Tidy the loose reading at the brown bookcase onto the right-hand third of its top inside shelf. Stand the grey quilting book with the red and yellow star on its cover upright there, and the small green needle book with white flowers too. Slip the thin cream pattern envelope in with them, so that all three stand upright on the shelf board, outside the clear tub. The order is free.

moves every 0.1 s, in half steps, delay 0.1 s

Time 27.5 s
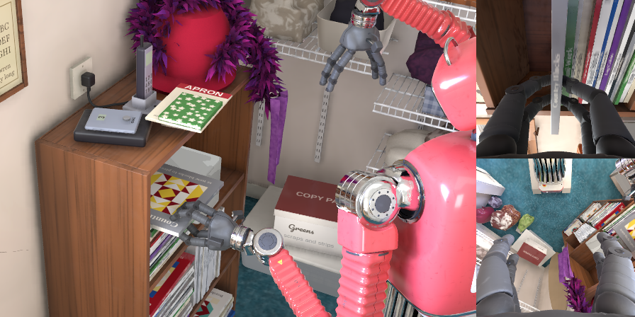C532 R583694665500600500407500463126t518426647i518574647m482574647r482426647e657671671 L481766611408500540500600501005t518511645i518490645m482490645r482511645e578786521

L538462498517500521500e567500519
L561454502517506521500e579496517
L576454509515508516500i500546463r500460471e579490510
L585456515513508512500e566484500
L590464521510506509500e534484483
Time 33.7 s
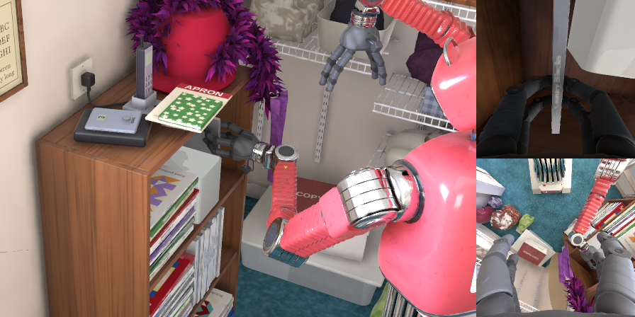C532 R583694666500600500407500463126t518426647i518574647m482574647r482426647e656671671 L496762707411495545454510412005t519511645i518491645m482490645r482511646e547770599

hold
L502492495
hold
L501494497
hold
L501494497501498504500
L500496496501496504500
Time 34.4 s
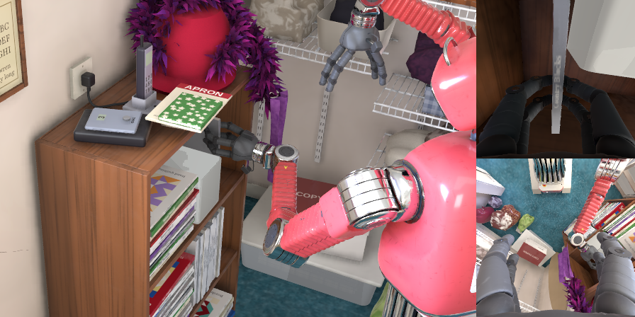C532 R583694666500600500407500463126t518426647i518574647m482574647r482426647e656671671 L496762707411495545454510412005t519511645i518491645m482490645r482511646e547770598

L500500494503494503500
L500500494503492503500
L498500494
L499500496501494502500
L500500494501492502500
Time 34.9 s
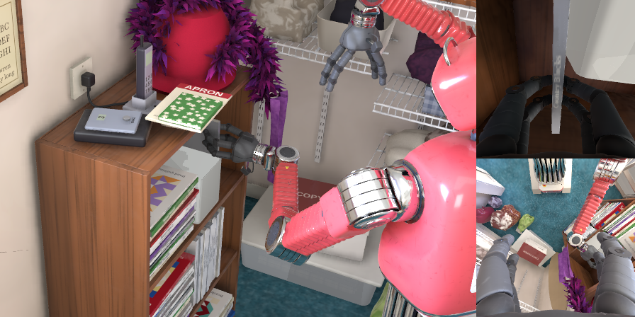C532 R583694666500600500407500463126t518426647i518574647m482574647r482426647e656671671 L496763706409494540459510409005t519511645i518491645m482490645r482511646e549770600

L500500494503492503500
L500500494
L500502496
L501502497i500545463m500543464
L502502499
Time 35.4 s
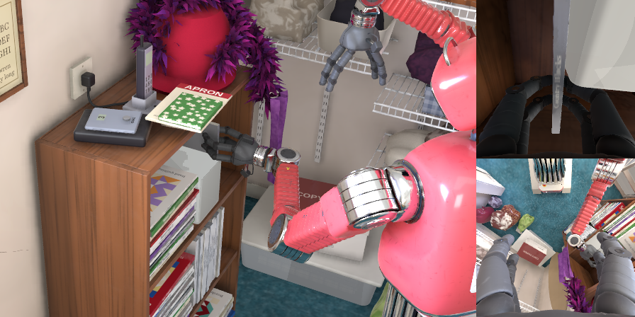C532 R583694666500600500407500463126t518426647i518574647m482574647r482426647e656671671 L495765705407493536463510408005t519511645i518491645m482490645r482511646e550769601

L502504499
L501494497
hold
hold
hold
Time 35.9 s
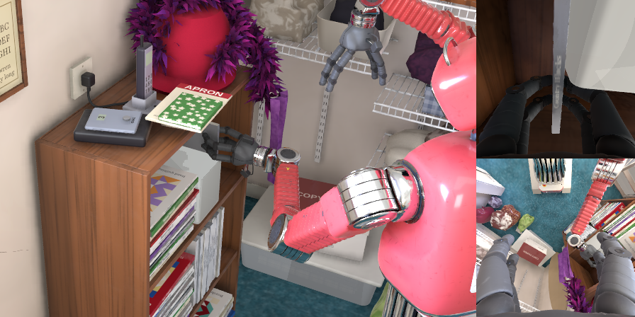C532 R583694666500600500407500463126t518426647i518574647m482574647r482426647e656671671 L495765705407493536463510408005t519511645i518491645m482490645r482511646e550769602

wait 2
L501496497500500500500t500478489i500533480m500532480r500469483
Lt500495498i500509497m500508497r500492497
Lt500501500i500501500m500499500r500500501
L502496499i500500499r500500499
Lt500500499i500500499m500500499r500500499
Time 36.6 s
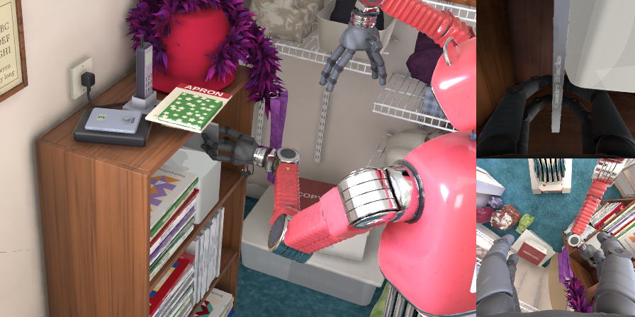C532 R583694666500600500407500463126t518426647i518574647m482574647r482426647e656671671 L495765705407494536463510408009t519514646i518489646m482488646r482513647e550769601

Lt500500499i500500499m500500499r500500499
Lt500503500i500497500m500498500r500503500
Lt500508500i500491500m500491500r500508499
Lt500512501i500487501m500487501r500512500
Lt500513501i500486501m500486501r500512500
Li500489501m500490501r500509501
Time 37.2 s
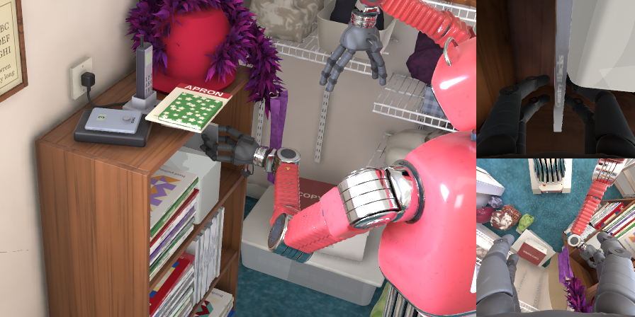C532 R583694666500600500407500463126t518426647i518574647m482574647r482426647e656671671 L496765705407493536463510408025t519522646i518481646m482481646r482521646e550769602

Lt500504500m500494500r500505500
hold
hold
L507496495
L527494487
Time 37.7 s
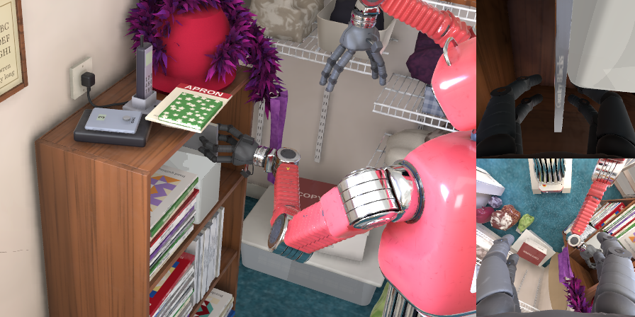C532 R583694666500600500407500463126t518426647i518574647m482574647r482426647e656671671 L496765705407493536463510408044t519530646i518470646m482470647r482530647e550769602

L547492478
L560492473
L565488469
L572480459
L573470451498498501500
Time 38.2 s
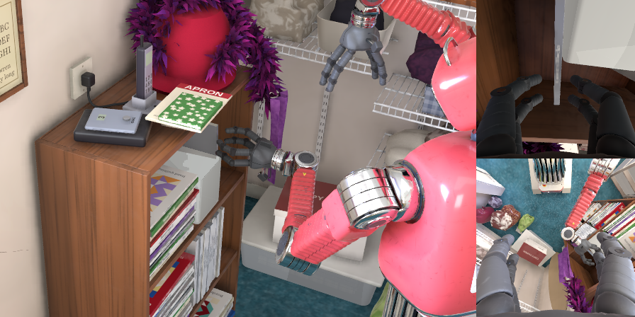C532 R583694666500600500407500463126t518426647i518574647m482574647r482426647e656671671 L510763699407494537463510408044t519530646i518470647m482470647r482530646e555774597

L565460447491498505500
L553456448484496508500
L530460456475496512500
L513462467469496514500
L502464471465496515500
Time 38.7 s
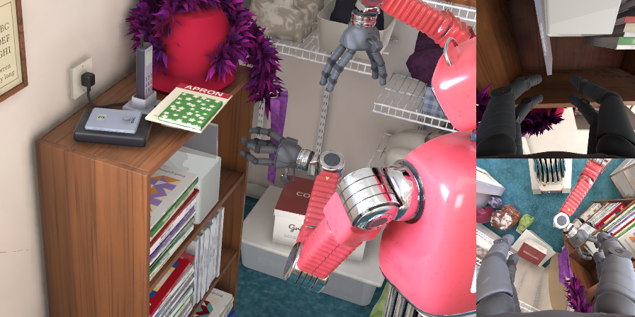C532 R583694666500600500407500463126t518426647i518574647m482574647r482426647e656671671 L523754686407493536464494407044t519530646i518470647m482470647r482530646e560780589

L499464475465496515500
L499466475466496513500
L499466475466496513500e481498495
L499466475467496515500
L499466475465496515500
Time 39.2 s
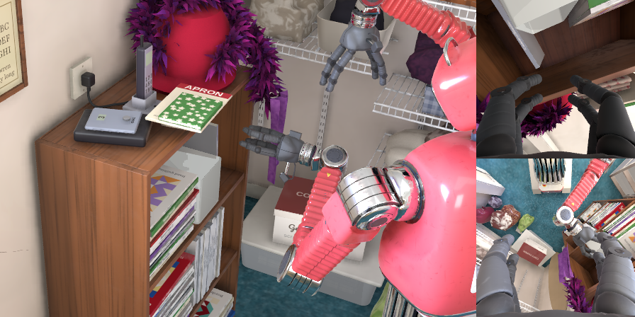C532 R583694666500600500407500463126t518426647i518574647m482574647r482426647e656671671 L523745679407493536470460414044t519530646i518470647m482470647r482530646e556780586

L499466475466496513500
L499466475467496515500
L498466473467496515500
L498466473465496514500
L499466475465496514500
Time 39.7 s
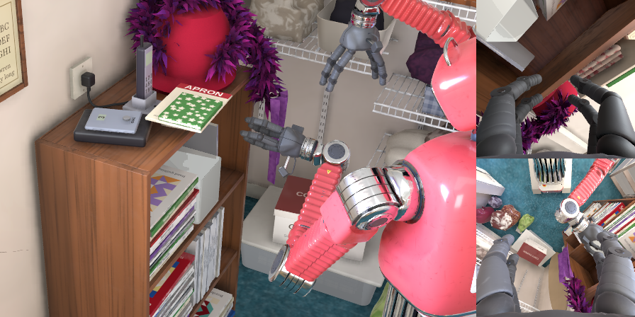C532 R583694666500600500407500463126t518426647i518574647m482574647r482426647e656671671 L522737673407492535480431431044t519530646i518470647m482470647r482530646e551780585

L498466473467496515500
L495464470467496515500
L490464468466496513500
L483462461466496513500e462488491
L475458456465496514500
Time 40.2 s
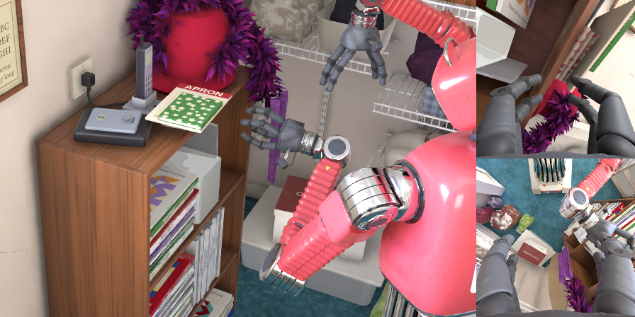C532 R583694666500600500407500463126t518426647i518574647m482574647r482426647e656671671 L521728665407491535492410456044t519530646i518470647m482470647r482530646e546778583

L466456451466496513500
L462454446466496513500
L461454444466496513500
L463458448470496511500e471492475
L470466460476496511500e490502480
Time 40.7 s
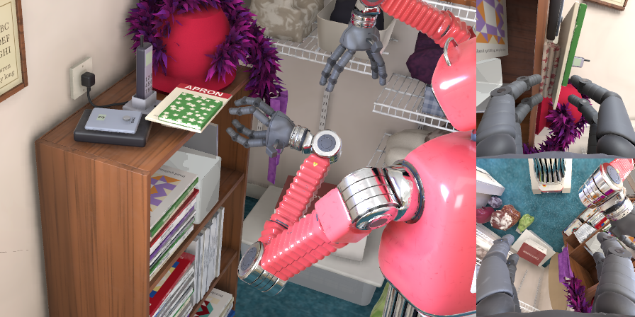C532 R583694665500600500407500463126t518426647i518574647m482574647r482426647e656671671 L511717652407491535504401486044t519530646i518470647m482470647r482530646e533774578

L481476473484498508500e495502487
L492488486e496498495
hold
hold
hold
hold
